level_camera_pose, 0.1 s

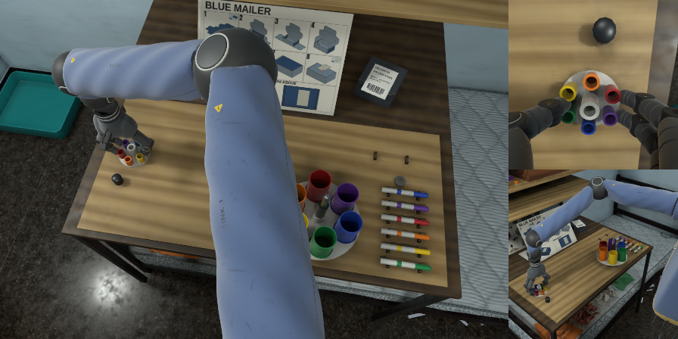R -373 979 555, 0 100 1, -97 -1 24, 63, tips 0 -43 176, 15 43 178, -15 43 178. Base. Camera 1797, -1 90 44, 100 1 0
R407745389500600501403499524063t500500500i500500500m500500500 B500500500

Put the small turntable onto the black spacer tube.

R407744389500600501403500524048t500513498i500489498m500489498
